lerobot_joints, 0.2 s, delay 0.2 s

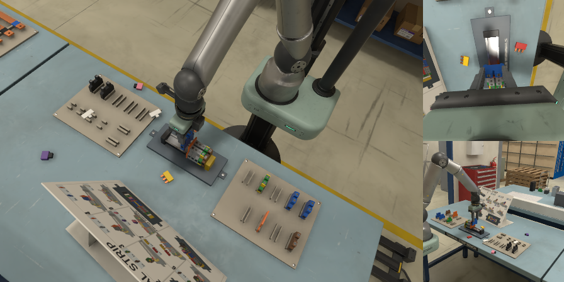R joints 46 19 29 121 -13 44 -98, 431 -145 107, 0 0 -100, -100 0 0, 37. Torso joints 473. Base. Camera 816 75 840, -48 -17 -86, -51 85 12
{"j1.pos": 45.6, "j2.pos": 18.5, "j3.pos": 29.1, "j4.pos": 120.7, "j5.pos": -13.1, "j6.pos": 43.6, "j7.pos": -98.3, "grip.pos": 34, "t1.pos": 473.3, "forward.pos": 0.0, "left.pos": 0.0, "turn_left.pos": 0.0}

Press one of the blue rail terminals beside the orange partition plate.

{"j1.pos": 44.1, "j2.pos": 19.6, "j3.pos": 28.7, "j4.pos": 122.2, "j5.pos": -14.2, "j6.pos": 41.3, "j7.pos": -96.1, "grip.pos": 0, "t1.pos": 473.3, "forward.pos": 0.0, "left.pos": 0.0, "turn_left.pos": 0.0}
